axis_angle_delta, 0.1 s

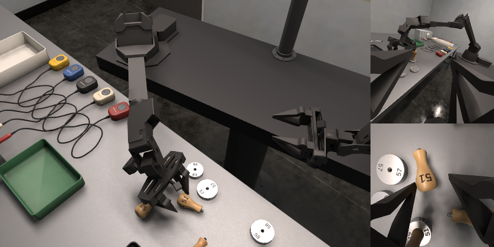R 502 -14 26, -2 45 -89, 100 4 -1, 55. L 282 128 181, 35 -94 1, -94 -35 0, 66. Camera 796 194 756, -54 -35 -76, -53 85 -1

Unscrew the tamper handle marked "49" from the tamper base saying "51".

right position: 0.0 -1.3 2.4; rotation: -0.50 0.27 -0.83 5.1
left position: 0.0 0.0 0.0
